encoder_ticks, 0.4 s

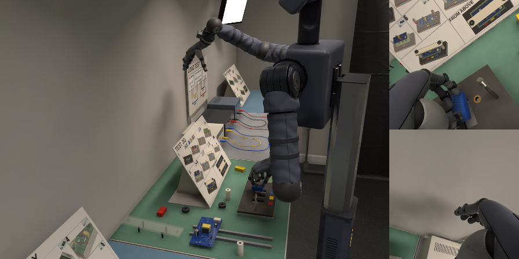R joints 87 34 -61 95 -122 96 -129, 612 -148 510, 0 0 -100, 100 0 0, 96, tips 15 -12 123, 21 106 124, 4 106 125, -13 107 122, -28 104 102. L joints -11 14 -74 112 -44 -94 87, 203 6 65, 0 0 -100, -96 -29 0, 19, tips 13 -39 123, 26 -81 126, 6 -65 122, -10 -43 56, -22 -42 51. Torso joints 929. Base. Camera -250 1221 822, 50 -78 -36, -85 -53 -5
3036,2432,1353,3131,658,3141,583,96,15,-12,123,21,106,124,4,106,125,-13,107,122,-28,104,102,1918,2213,1209,3326,1544,976,3042,19,13,-39,123,26,-81,126,6,-65,122,-10,-43,56,-22,-42,51,929,0,0,2048

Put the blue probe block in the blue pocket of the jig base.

3037,2430,1353,3129,658,3141,582,96,15,-12,123,21,106,124,4,106,125,-13,107,122,-28,104,102,1893,2177,1218,3306,1513,936,3090,4,18,-63,111,22,-60,122,6,-64,121,-10,-43,56,-21,-42,51,929,0,0,2048
